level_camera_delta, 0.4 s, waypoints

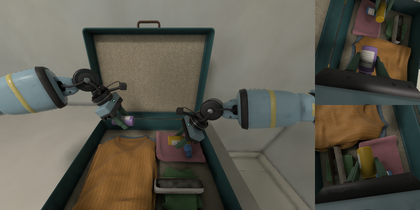R 90 401 297, -49 87 0, 0 1 100, 39. L -132 311 327, 47 88 0, -1 0 -100, 41. Base. Head 0 34. Camera 521, 0 57 83, 100 0 0

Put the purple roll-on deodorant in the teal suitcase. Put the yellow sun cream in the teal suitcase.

R481542507500500500495 L500500500500500500494 B500500500
